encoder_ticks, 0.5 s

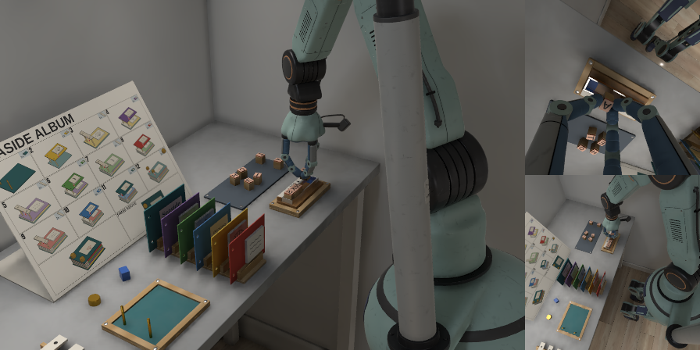R joints 26 16 122 8 34 -126, 336 -174 68, -1 1 -100, -5 100 1, 11, tips 0 -24 147, 7 4 147, -8 4 147. Torso joints 242. Base. Camera -342 894 779, 52 -70 -49, -81 -58 -2
2348,2234,3441,2141,2432,616,11,0,-24,147,7,4,147,-8,4,147,242,0,0,2048

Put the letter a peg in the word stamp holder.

2352,2266,3434,2165,2422,589,0,0,-21,146,6,1,145,-6,1,146,242,0,0,2048
